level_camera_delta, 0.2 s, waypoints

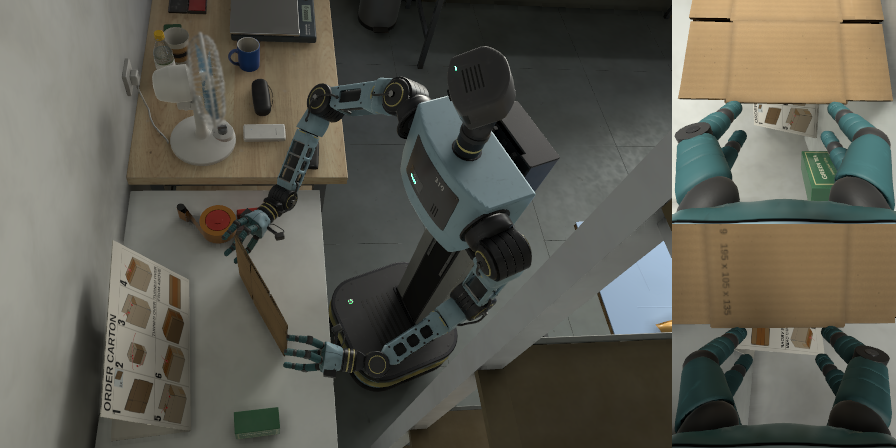R -148 1367 730, -60 0 -80, 0 -100 1, 78, tips 18 -47 132, 19 47 132, -19 45 132, -19 -46 132. L 25 1367 438, -99 1 11, 0 100 -1, 89, tips 19 53 131, 19 -52 131, -19 -52 131, -19 52 131. Base. Camera 1489, 9 85 51, 99 -10 0

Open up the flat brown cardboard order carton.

R500502497501499500505t500498500i500502500m500503499r500497499 L499500502501499501497t501497501i500500500m500500501r500501501 B500500500
